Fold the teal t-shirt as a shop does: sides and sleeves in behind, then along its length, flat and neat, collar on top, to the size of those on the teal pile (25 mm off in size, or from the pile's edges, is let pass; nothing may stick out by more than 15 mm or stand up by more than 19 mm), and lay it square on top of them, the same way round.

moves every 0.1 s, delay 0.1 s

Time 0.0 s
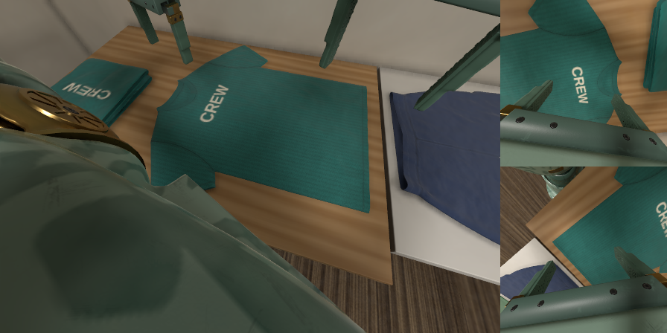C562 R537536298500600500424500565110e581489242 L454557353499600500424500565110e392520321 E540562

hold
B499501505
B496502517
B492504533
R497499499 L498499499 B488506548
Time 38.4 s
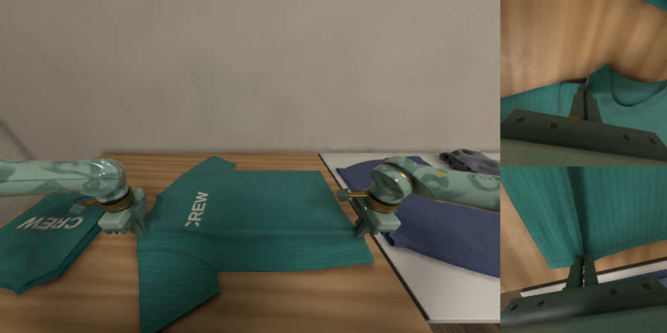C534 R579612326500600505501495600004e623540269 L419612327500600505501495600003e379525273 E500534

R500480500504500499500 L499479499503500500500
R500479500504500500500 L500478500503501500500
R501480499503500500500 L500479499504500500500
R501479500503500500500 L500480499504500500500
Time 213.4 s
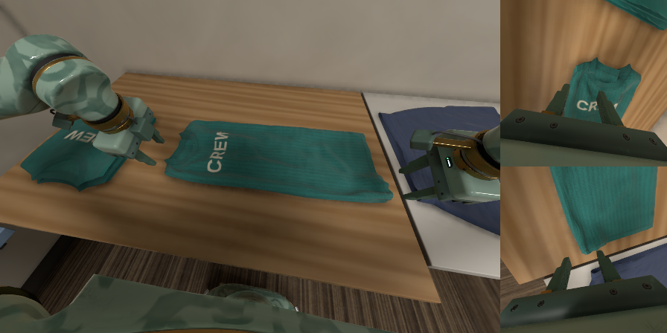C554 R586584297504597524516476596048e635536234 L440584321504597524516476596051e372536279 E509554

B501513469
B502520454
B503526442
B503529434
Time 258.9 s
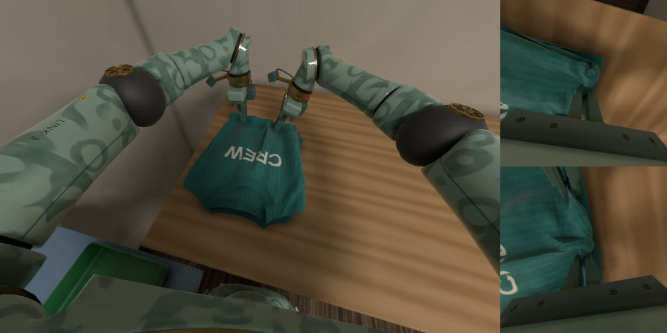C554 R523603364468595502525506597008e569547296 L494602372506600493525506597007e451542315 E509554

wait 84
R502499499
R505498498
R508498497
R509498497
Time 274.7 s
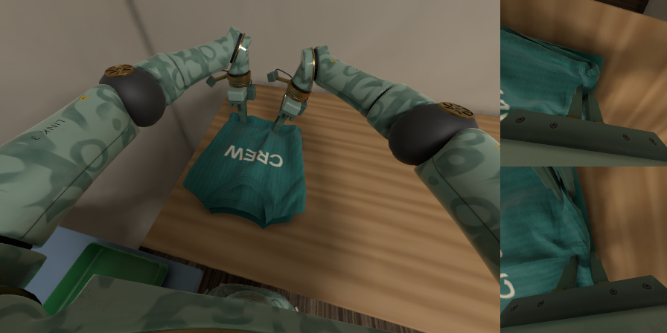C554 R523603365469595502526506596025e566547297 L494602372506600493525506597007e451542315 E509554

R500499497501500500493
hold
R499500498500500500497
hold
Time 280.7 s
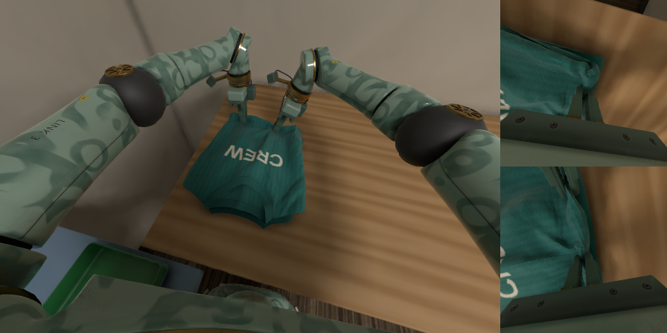C554 R523603364469595503526506596008e569547296 L494602372506600492525506597007e451542315 E509554

L501493502500500499500
L502492503500500498500
L502491502499500495500
L503491501498499492500
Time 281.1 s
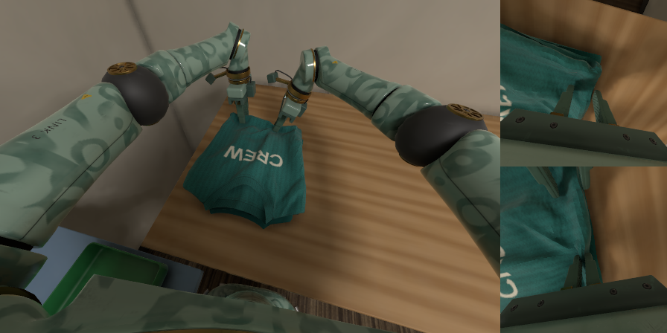C554 R523603364469595503526506596008e569547296 L494600373508599492525506597036e454541315 E509554

L504493500498499491500
L506496499498500492503
L509499497498500493500
L509501497499499494500
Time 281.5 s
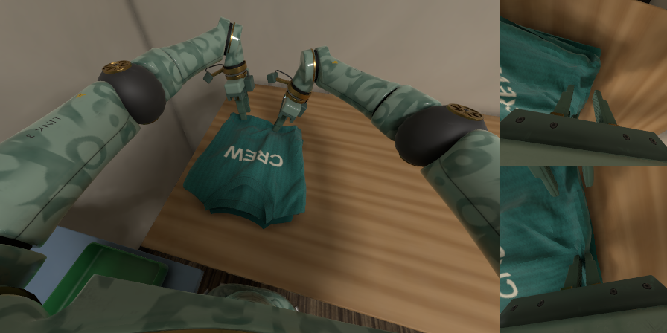C554 R523603364469595503526506596008e569547296 L496597373520597489525506597039e452541315 E509554

L507504498499500496500
L504506498
L503507498
L501505499
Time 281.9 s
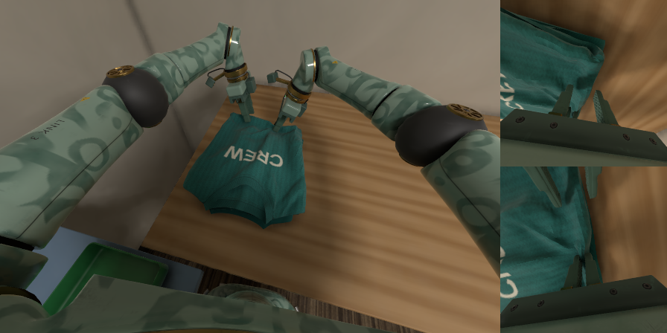C554 R523603364469595503526506596008e569547296 L499599372525596487526507596039e453543315 E509554

L500503500
hold
hold
hold
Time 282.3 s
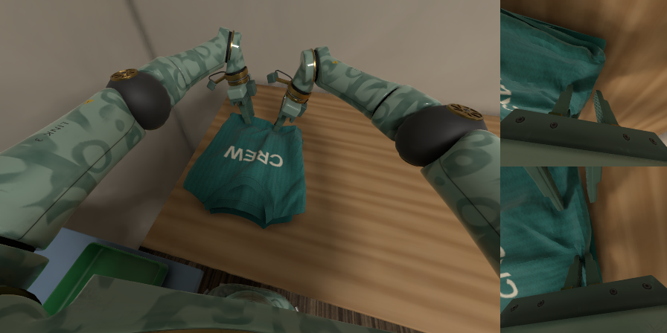C554 R523603364469595503526506596008e568547296 L499601372525596487526507596039e453543315 E509554

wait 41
R500499500500500500497 L500502499500499500500
L500505499501499500500
L500507499
R500500499 L500507499
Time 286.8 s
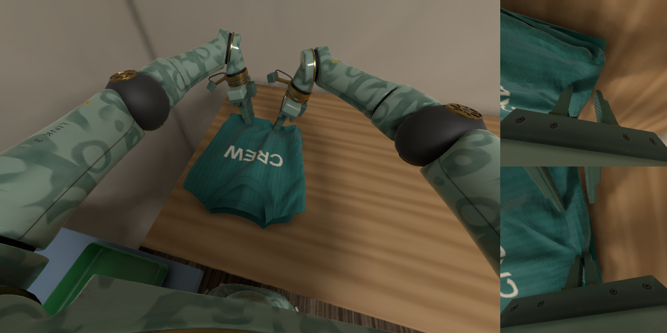C554 R523603364469595503526506596006e568547296 L499602372525596488525506597039e452544315 E509554

R500500499500500500497 L500505500
L500503500500500500492
L500501498
L500500497500500500493
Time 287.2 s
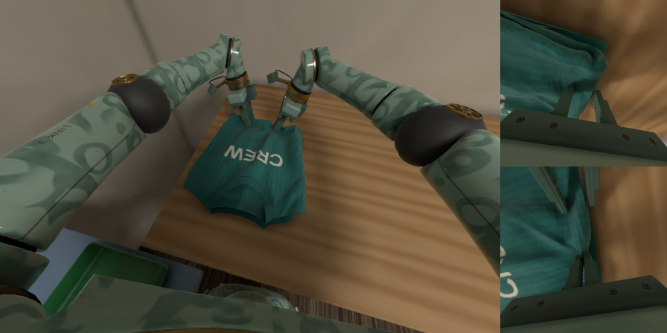C554 R523603364469595503526506596006e568547296 L499604372525596488525506597031e452546315 E509554

L499500497
L499500498500500500493
L499500498
L500499497500500500493
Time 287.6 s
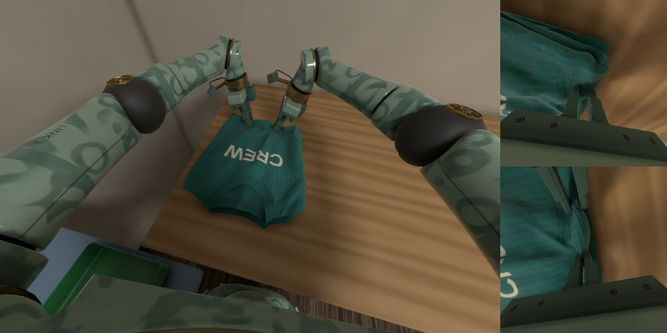C554 R523603364469595503526506596006e568547296 L499604371525596488525506597017e450546315 E509554

L499499497
L499500498
hold
hold
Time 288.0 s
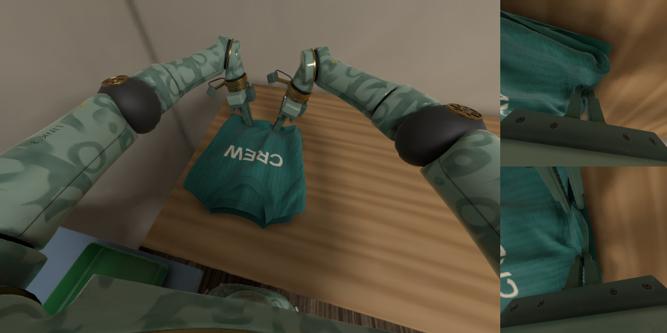C554 R523603364469595503526506596006e568547296 L499604371525596488525506597011e448546315 E509554

L500499499500500500496
hold
L500500499500500500497
L500500499
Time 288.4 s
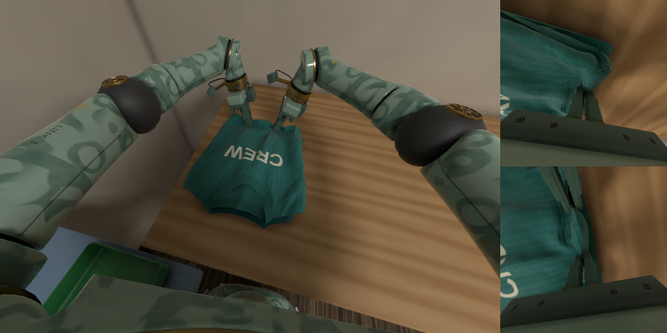C554 R523603364469595503526506596006e568547296 L499604371525596488525506597006e448546315 E509554

hold
hold
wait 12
R500497498500499500500 L498497498
R501495496501499501500 L497493496
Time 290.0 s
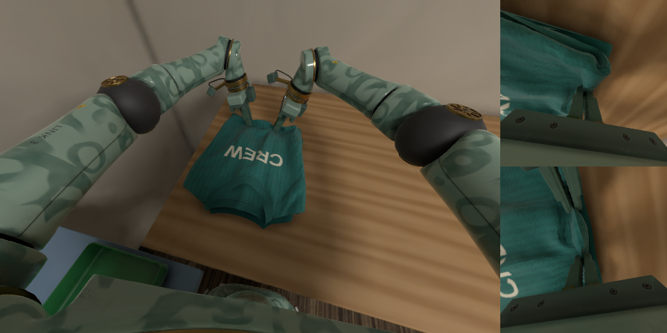C554 R523603364469595503526506596006e568547296 L499604370525596488525506597005e447546315 E509554

R500491495 L497490495501501499500
R499488494501500500500e510499498 L498487494
R498484492501500499500 L497484492502500500500
R498482490 L497482490
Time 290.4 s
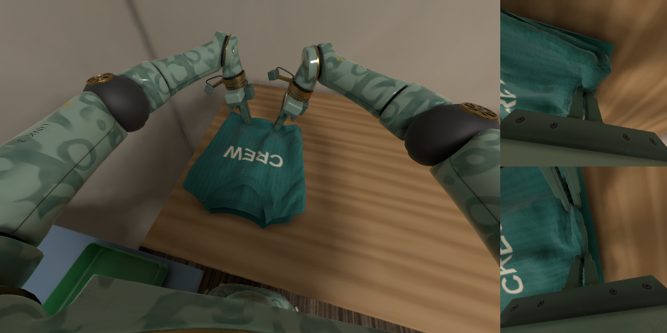C554 R523600362468595504525505597006e572546296 L498601369526596488526505597005e442545316 E509554

R498479489502500500500 L497479489502500499500
R497477488502500500500 L497477488
R497475486502500500500 L497475486501500500500
R497473485502500499500 L496473485502500500500
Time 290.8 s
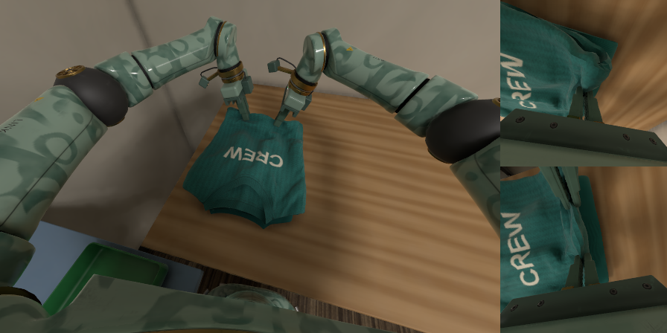C554 R522592358469595506525502597006e578543294 L496592365527596492525501597005e433542316 E509554

R497473484 L496473484
R496472484501499500500 L495473483501500499500
R496473484502499500500 L496474483501500499500
R496473483502500499500 L496473483502500500500
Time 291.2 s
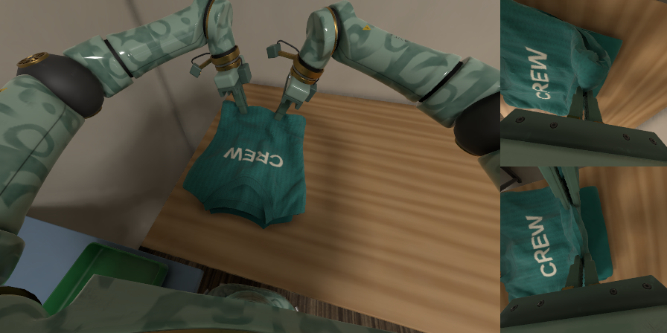C554 R520580352469595509525499597006e584537293 L495581358527596494525499597005e425538315 E509554

R496474483 L496473483502500500500
R496474483501500500500 L495474483
R496474483502500500500 L495475483501501500500
R496474482 L495474482
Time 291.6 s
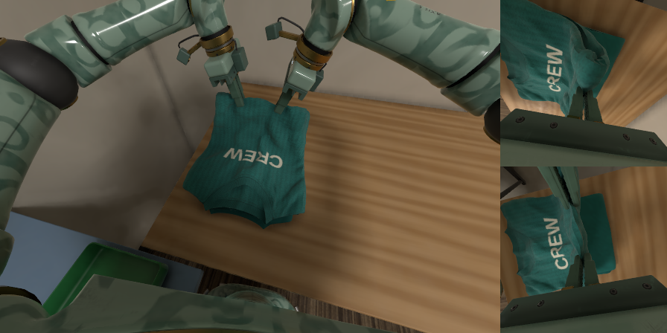C554 R518569345470595512525496597006e587531292 L493570351528596497525496597005e419533314 E509554

R496474482501500499500 L496474482501500499500
R496474482 L495474482502500499500
R495475482501499500500 L495475482
R496474482501500500500e502490497 L496474482501500500500
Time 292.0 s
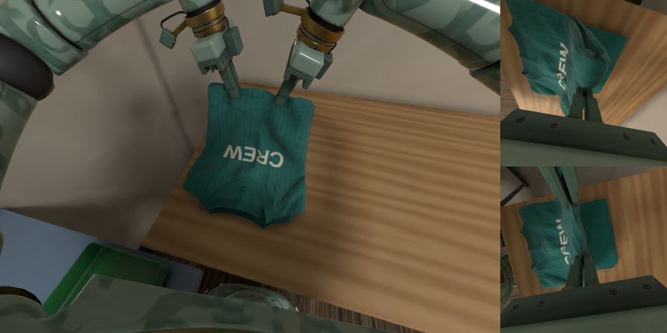C554 R517558338471595514525494597006e589525290 L491559344529596499525493597005e414528312 E509554

R496474482501500500500 L496474482
R496474483501500499500 L495475482
R496475483 L495474483501500500500
R495474482501500500500 L496474483
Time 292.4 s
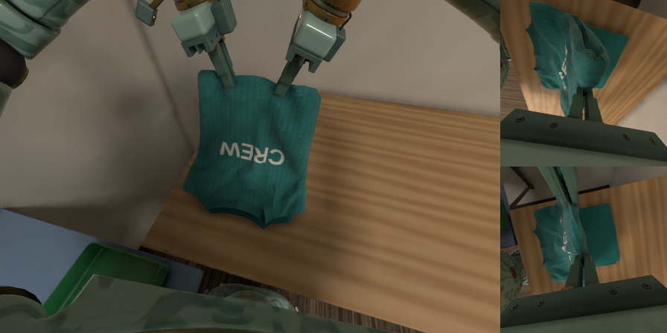C554 R515547330471595515525492596006e589520289 L489548337529596500525492596005e411522310 E509554

R496474482 L496474482
R496474482 L496474482
R496474482 L495474482501500500500
R495474482501500499500 L495474482
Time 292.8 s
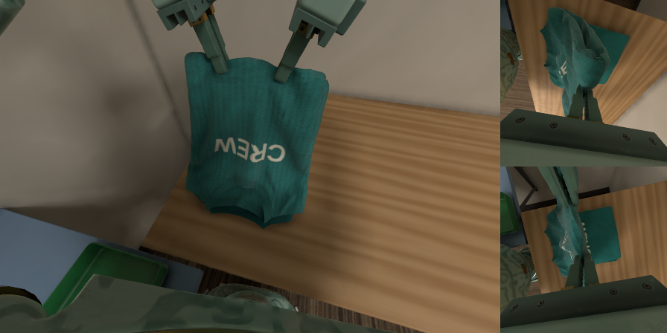C554 R513537323471594516525491596006e589513287 L488537330529596501525491596005e410516308 E509554

R495474482 L495474482
R496475482 L495475482
R497477483 L496477482
R497478484 L496479483
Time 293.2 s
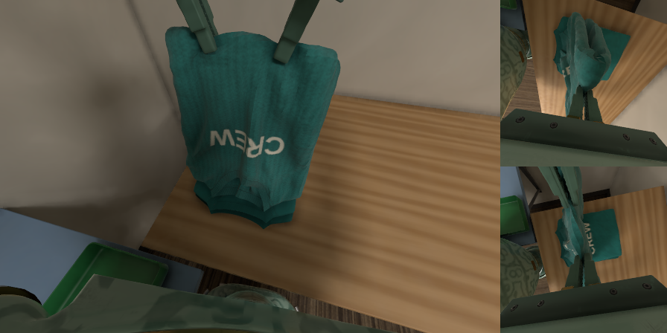C554 R511526316472594517525490596006e587505284 L485526322529596502525490596005e409510305 E509554

R496481486 L496481486
R496483487 L496483487
R497486488 L497486489
R498488490 L498488490
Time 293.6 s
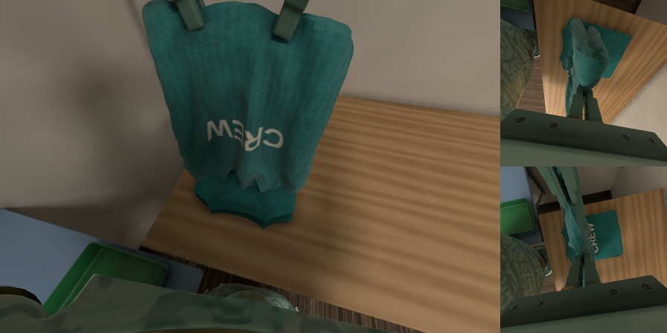C554 R509517310472594517525490596006e585500282 L484518316529596502525490596005e408505303 E509554

R499491492 L499491492
R499493494 L499493494
L499496497
hold
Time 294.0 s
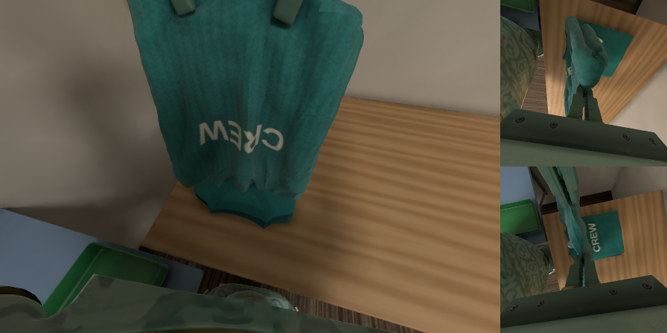C554 R508514306472594517525490596006e584497281 L483514313529596502525490596005e408502301 E509554

hold
hold
hold
hold
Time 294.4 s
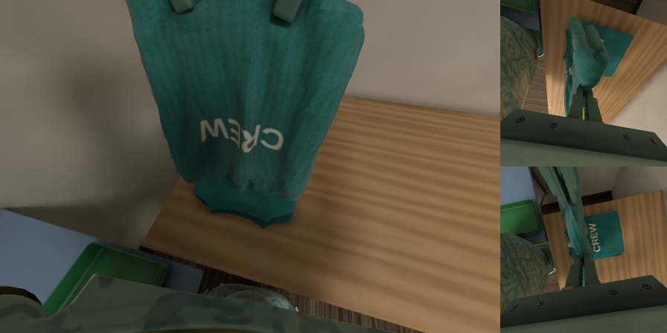C554 R508513306472594517525490596006e584497281 L483514313529596502525490596005e408502301 E509554

hold
hold
hold
hold
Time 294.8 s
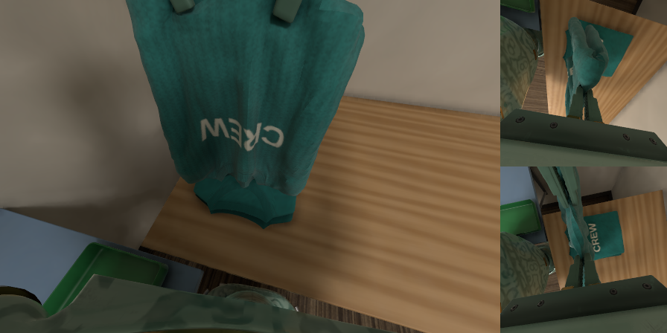C554 R508513306472594517525490596006e584497281 L483514313529596502525490596005e408502301 E509554

hold
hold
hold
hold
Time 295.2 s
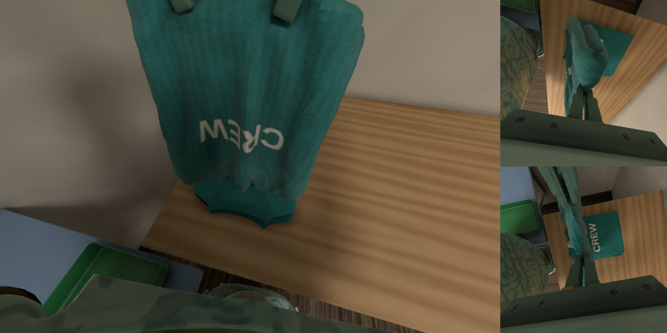C554 R508513306472594517525490596006e584497281 L483514313529596502525490596005e408502301 E509554

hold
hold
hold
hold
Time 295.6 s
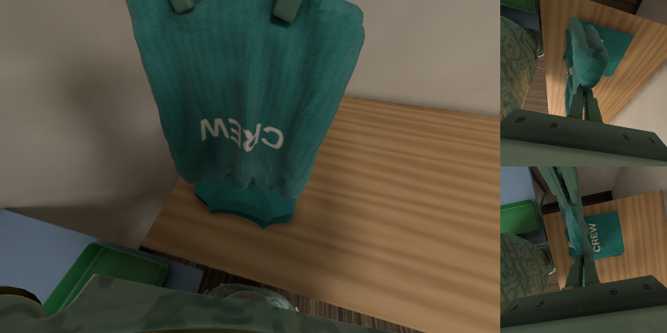C554 R508513306472594517525490596006e584497281 L483514313529596502525490596005e408502301 E509554

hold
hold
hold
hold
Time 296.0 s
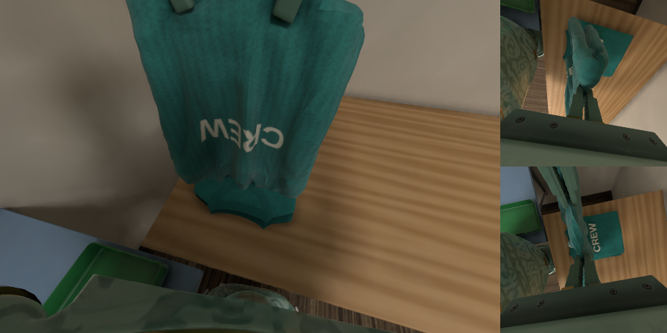C554 R508513306472594517525490596006e584497281 L483514313529596502525490596005e408502301 E509554

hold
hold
B500498500
B499493499
R501499499 B499486498
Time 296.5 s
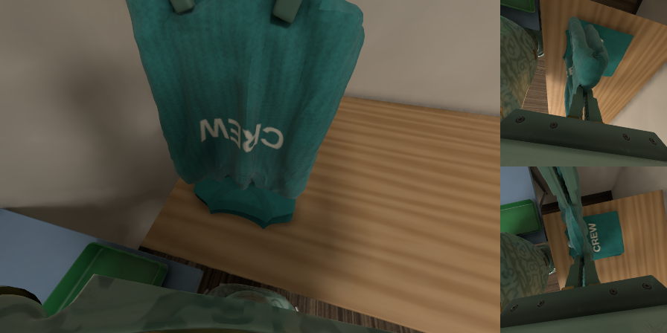C554 R508513306472594517525490596006e584497281 L483514313530596502525490596005e408502301 E509554

B498479497
B497471497
B496465496
B496459495
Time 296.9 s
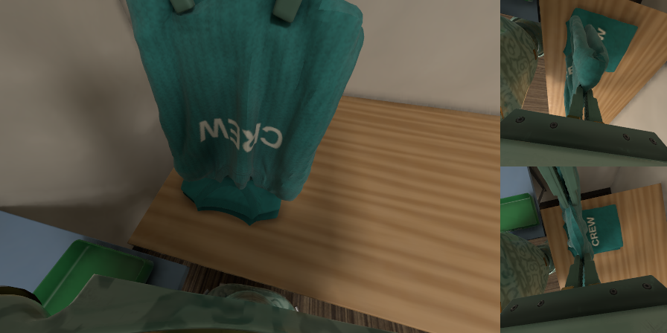C555 R508513306472595517525490596006e582497281 L483514313530596502525490596005e407502301 E509554

B495453494
B495448494
B494444494
B494441493
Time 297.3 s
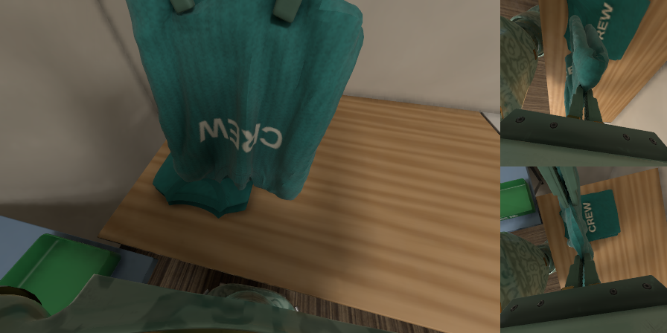C554 R508513306472594517525490596006e581497282 L483514313529596502525490596005e405502302 E509554

B494439492
B494438492
B493437493
B493438493
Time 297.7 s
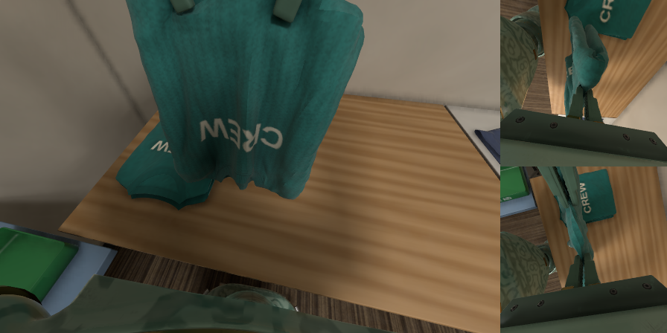C554 R508513306472594517525490596006e580497282 L483514313529596502525490596005e405502302 E509554

B493439493
B494441493
B494444493
B495448493
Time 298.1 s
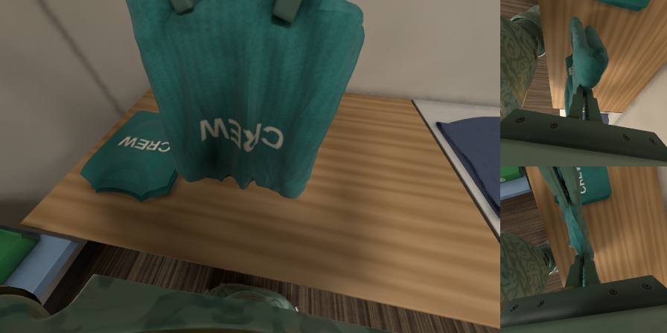C554 R508513306472594517525490596006e581497282 L483514313529596502525490596005e405502302 E509554

B495452494
B496458495
B496464496
B497471496
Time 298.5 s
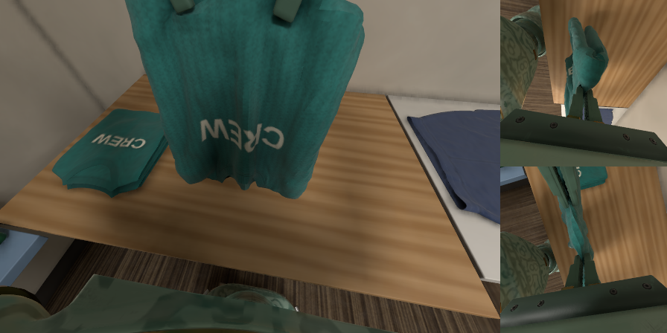C554 R508513306472594517525490596006e582497281 L483514313529596502525490596005e406502302 E509554

B498477497
B499485498
B499492499
hold
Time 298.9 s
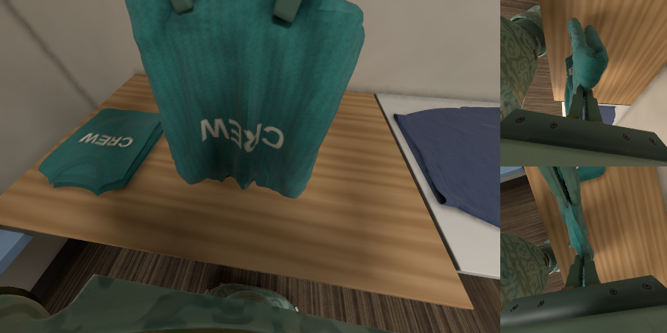C554 R508513306472594517525490596006e583497281 L483514313529596502525490596005e407502301 E509554

hold
hold
hold
hold
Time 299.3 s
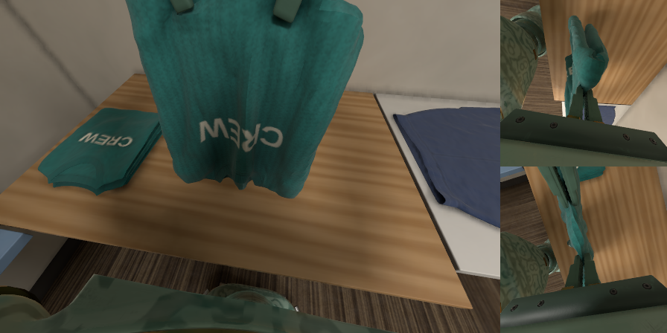C554 R508513306472594517525490596006e584497281 L483514313529596502525490596005e408502301 E509554

hold
hold
R500500499 L500500499
R499502498501499500500 L499502497501500500500
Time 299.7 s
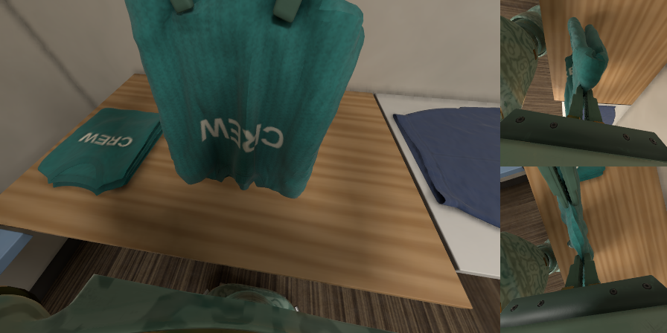C554 R508513306472594517525490596006e584497281 L483514313529596502525490596005e408502301 E509554

R498504497 L497505496502499500500
R496507497502498499500 L495508495502498500500
R495510496502497499500 L494511494502497500500
R494513497503496499500 L493514494502496499500
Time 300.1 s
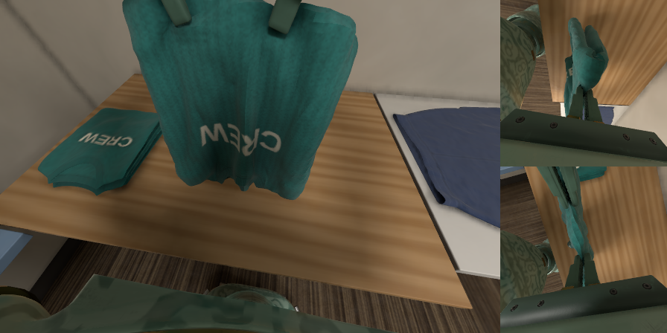C554 R507516305472594518523488597006e584498281 L482517311529595505523488597005e406504301 E509554

R494516498503496500500 L493515494503496499500
R494518499504496500500 L492518496504496500500
R495519500505497499500 L493520498505497500500
R496520502505498499500 L495520500505498499500
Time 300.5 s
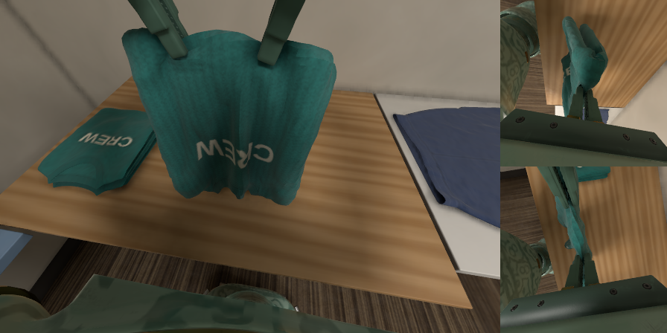C554 R504523305472593521517483597006e584502284 L479524310530595512517483597005e401509301 E509554

R496522505505499499500 L496521504505499499500
R498522512506500499500 L498522512505500499500
R500521518506500499500 L500521518506500499500
R502518520506500499500 L502519521506500499500
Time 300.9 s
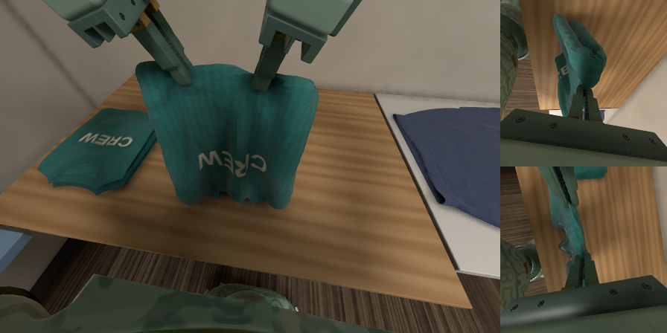C554 R503533309473592528515475596006e585506286 L478534313532593519516475596005e397516301 E509554

R503517521506500499500 L503517522506500500500
R503514522505500500500 L503514523505500500500
R504513523505500500500 L503513524505500499500
R504512525505500499500 L504512524505500499500
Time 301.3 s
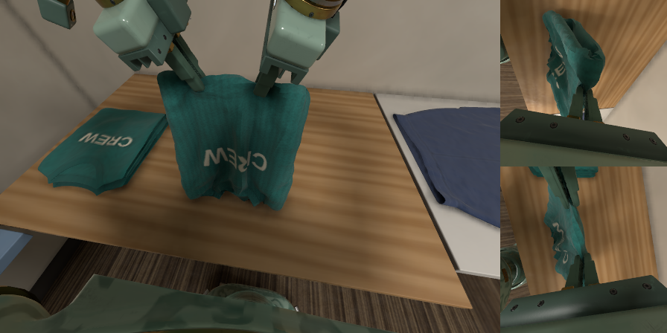C554 R504540319474590535515468594006e586511287 L479541323532591526516468594005e396521302 E509554

R504512525505500499500 L504511525505500499500
R504512524504500500500 L504511524504500499500
R504513523504500500500 L504513523504500499500
R504514522 L504514522504500499500
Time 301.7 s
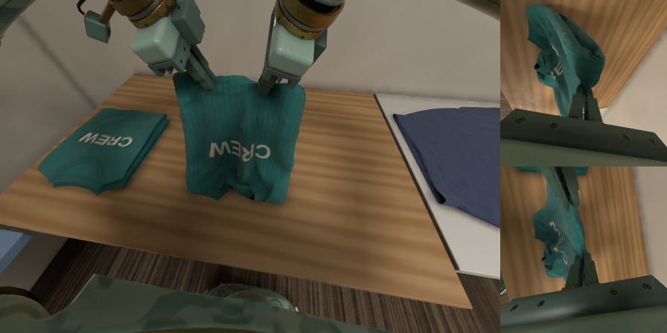C554 R506546329475588540515462591006e587515288 L480547334533589531515463591005e396525303 E509554

R503515522503500499500 L503515522503499500500
R503516521504501500500 L503516521503499500500
R503517520504501500500e500516504 L504517520503500499500
R503517520503500500500 L504517520503500499500
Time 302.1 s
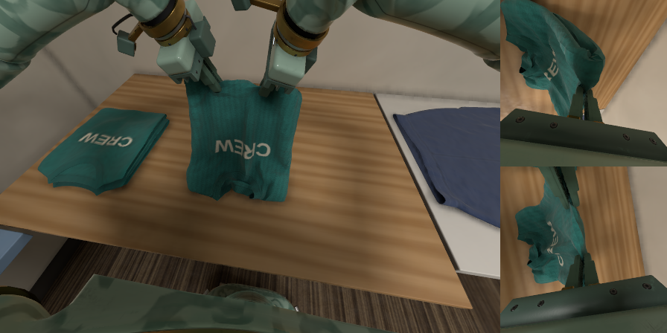C554 R508553339475586544515458590006e587520290 L482554343533588535515459590005e398529305 E509554

R503518520 L503518520503500499500
R503519520502500499500 L503519520503500500500
R503519519503500499500 L503519519503500500500
R503519518503500500500 L503519519
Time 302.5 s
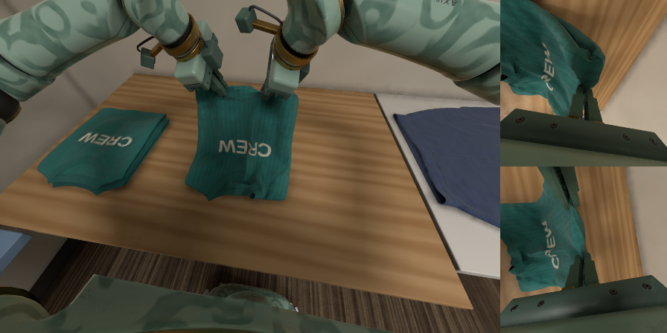C554 R509561348476585547514456588006e586526291 L484562352534586538515455588005e400535306 E509554

R503519519503500500500 L503519519502500499500
R503519519 L503519519503500499500
R502519519502500500500 L503519519
R503519519 L503519519502500500500
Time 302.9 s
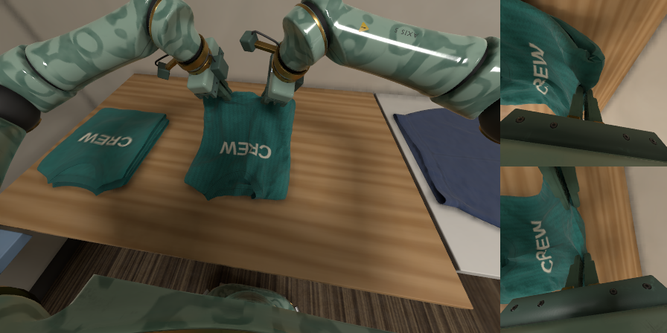C554 R511570356476584549514453587006e585532292 L485571360535585540515453587005e402540307 E509554

R503520518502500500500 L503519519502499500500
R503520518502500500500 L503520518
R503520518502500500500 L503519518502500499500
R503519518502500500500 L502520518
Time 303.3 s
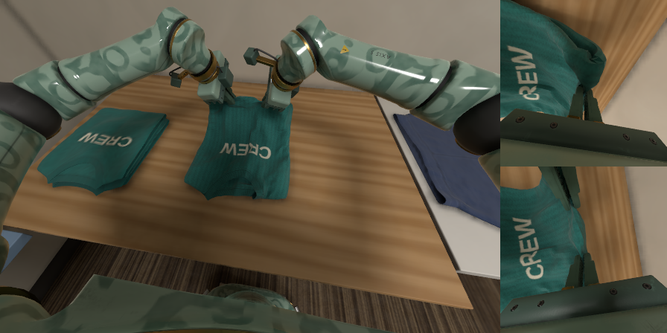C554 R512579365476583551514451586006e582538293 L486580369535584542514451586005e406545309 E509554

R502519518502500500500 L503520518502500500500
R502520517 L503519518502500500500
R503520517502500500500 L503520518
R502519516 L502519516502500499500e510507502
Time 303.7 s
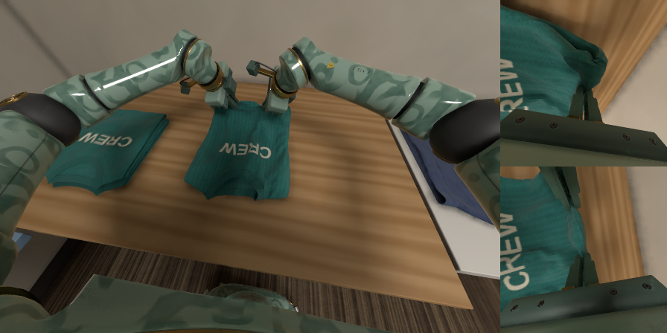C554 R513588372476582552514450586006e579543294 L487589377535583543514450585005e410550310 E509554

R502518516 L502518515
R502516513 L502515514
R502515511501501500500 L502515512
R502512510 L502512510501499500500
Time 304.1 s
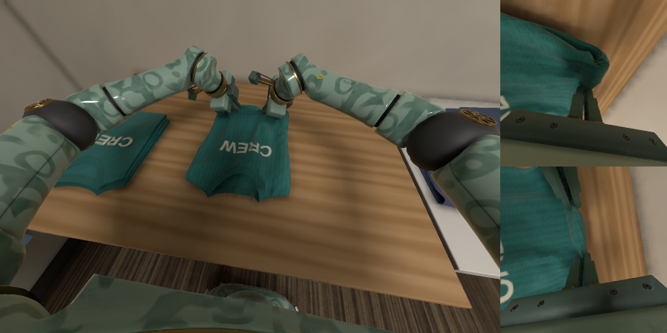C554 R514597379477582553514449585006e574549295 L489598383536582544514449585005e414554311 E509554

R502510508 L501509507
R501507506501500500500 L501507505501500500500
R501505505 L501505505
R500502502501500500500 L501502502
